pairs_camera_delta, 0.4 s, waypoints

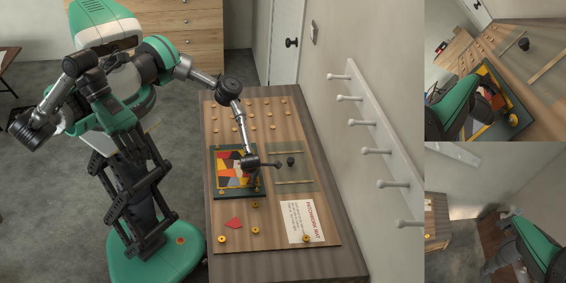R -196 10 1028, 3 75 66, 74 43 -52, 96, tips 15 -12 123, 21 106 124, 4 106 125, -13 107 122, -28 104 102. L 166 149 1743, 3 74 67, -9 67 -74, 37, tips 15 -20 124, 24 -73 125, 6 -71 125, -10 -40 64, -21 -39 58. Base. Camera 1319, -4 -75 -66

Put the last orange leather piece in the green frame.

R: position x=+0 y=+0 z=+0 | L: position x=+0 y=+0 z=+0 grip=+4 thumb thumb_x=+0 thumb_y=+2 thumb_z=+0 index index_x=+0 index_y=-1 index_z=+0 middle middle_x=+0 middle_y=-2 middle_z=+0 ring ring_x=+0 ring_y=+0 ring_z=+0 little little_x=+0 little_y=+0 little_z=+1 | base forward=+0 left=+0 turn_left=+0.0
